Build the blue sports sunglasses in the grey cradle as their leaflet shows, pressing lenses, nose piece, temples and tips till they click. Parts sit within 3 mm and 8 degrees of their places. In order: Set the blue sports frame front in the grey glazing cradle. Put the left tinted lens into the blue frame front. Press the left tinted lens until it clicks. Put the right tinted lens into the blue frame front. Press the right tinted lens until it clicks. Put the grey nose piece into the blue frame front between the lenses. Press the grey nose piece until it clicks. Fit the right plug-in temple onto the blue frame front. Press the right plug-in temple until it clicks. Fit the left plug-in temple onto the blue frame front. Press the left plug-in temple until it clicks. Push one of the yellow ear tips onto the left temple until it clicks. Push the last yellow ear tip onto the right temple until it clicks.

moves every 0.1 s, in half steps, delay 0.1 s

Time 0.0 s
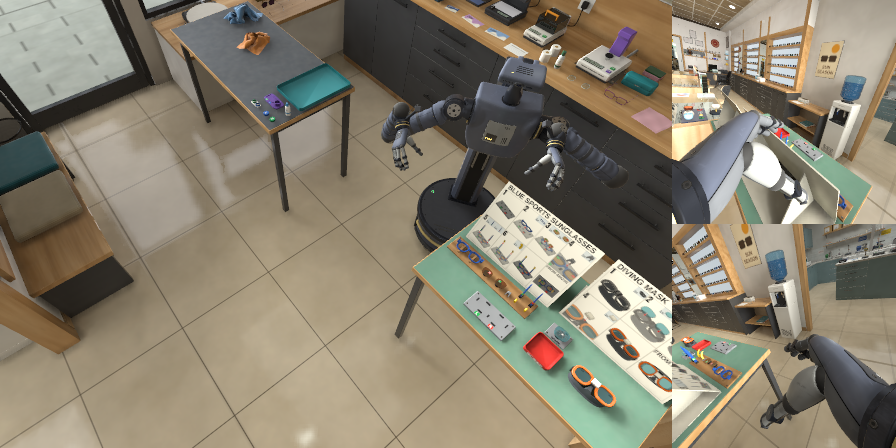C556 R586822547555562444436488424096t515488623i521606624m504606625r487607622l472604602e573866632 L698801505435558450465536587096t515512623i521394624m504394625r487393622l472396602e787817522

hold
Rm500498500
Ri498500500m500481499r500489501l500498501
Ri496500500m500456485r500458494l502476507
Ri495500500m502444462r502436467l506446496
Rm502457456r503448447l507438468
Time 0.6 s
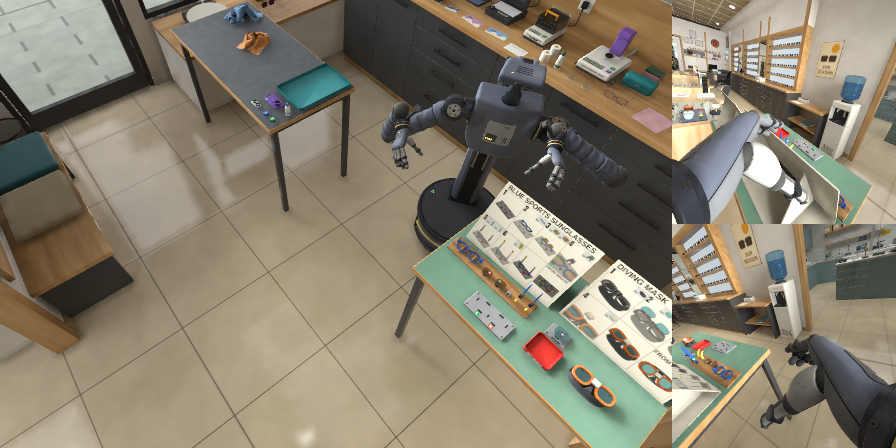C556 R586822547555562444436488424087t515488623i518605624m504574618r487579621l473591608e573866632 L698801505435558450465536587096t515512623i521394624m504394625r487393622l472396602e787817522

Ri498500500m502481468r502475456l504461454
Rr501496478l502488462
Rm500499494
Rt500501500i499499500m500500495r500501495l501500494
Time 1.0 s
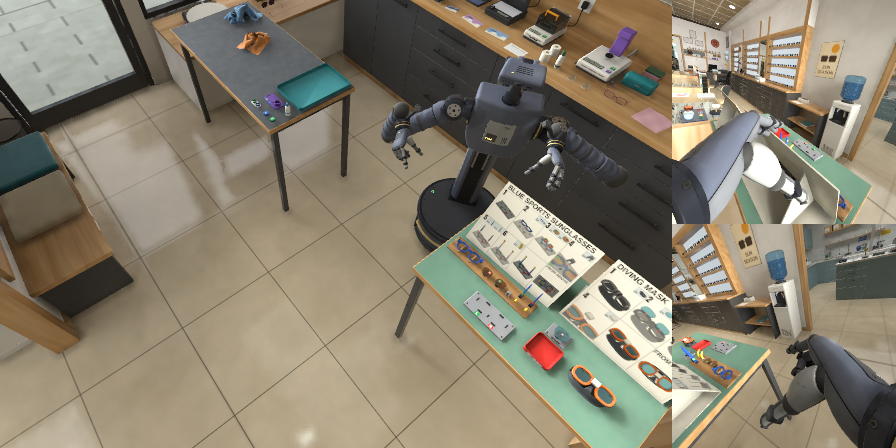C556 R586822548555562444436488424072t515488623i516605624m506544579r490539571l478539563e573866632 L698801505435558450465536587096t515512623i521394624m504394625r487393622l472396602e787817522

R500498500t500509501i499491501
R500496500t500512501i500489501
R500494500t500515501i500485501
Rt500513500i500487500
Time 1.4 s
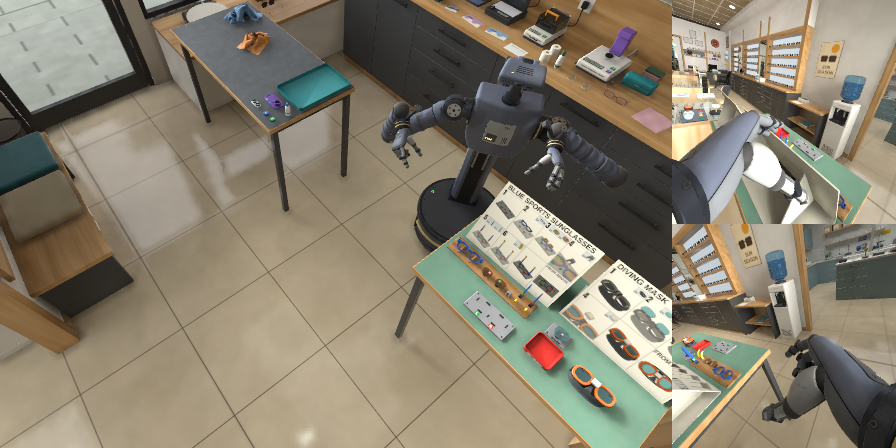C556 R586821547555562444436488424057t515498624i515595625m506544574r490540567l479539560e573866632 L698801505435558450465536587096t515512623i521394624m504394625r487393622l472396602e787817522

Rt500513500i500487500
Rt500514500i500488500
Rt500513500i500488500
Rt500511500i500488500
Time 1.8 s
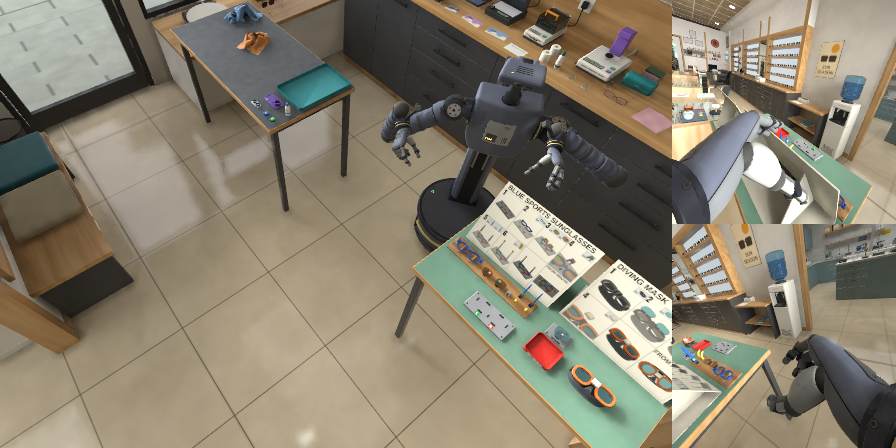C556 R586821547555562444436488424033t515514624i515579625m506544574r490540567l479539560e572866632 L698801505435558450465536587096t515512623i521394624m504394625r487393622l472396602e787817522

R500496500t500509500i500490500 L500494500
R500486500t500507500i500495500e500488500 L500486500e500486500
R501476502t500502500i500496500e501476502 L500476500e501476502
R501468502t500503500i500498500e503468500 L501468502e501466502
